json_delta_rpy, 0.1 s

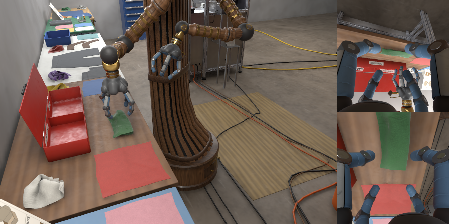R -24 -724 980, 1 0 -100, 100 5 1, 110, tips 0 -65 179, 64 0 179, 0 64 179, -64 0 179. L 28 -361 1050, -21 -53 -82, 87 27 -40, 79, tips 0 50 179, 50 0 179, 0 -50 179, -50 0 179. Base. Camera 727 -1552 1599, -42 75 -51, 88 47 -3

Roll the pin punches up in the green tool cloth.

{"right": {"position": {"x": -1.1, "y": 3.2, "z": -4.0}, "grip": 0.57}, "left": {"position": {"x": 0.0, "y": 0.4, "z": 0.2}}}
